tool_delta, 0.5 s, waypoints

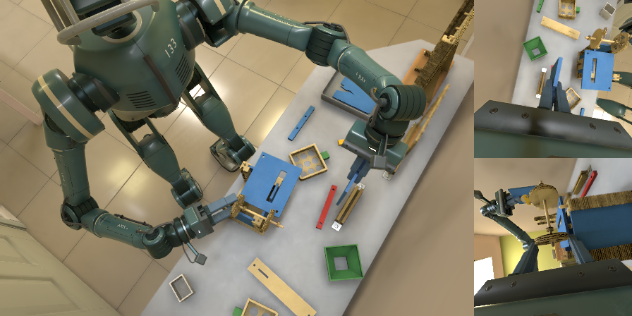R -109 865 204, 88 10 46, -4 99 -14, 61. L 176 758 236, -24 91 -35, -83 0 56, 6. Base. Camera 1045, -11 93 35, 99 11 0

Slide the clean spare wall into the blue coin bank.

R499515502497499501494 L536596504499499502499 B500500500
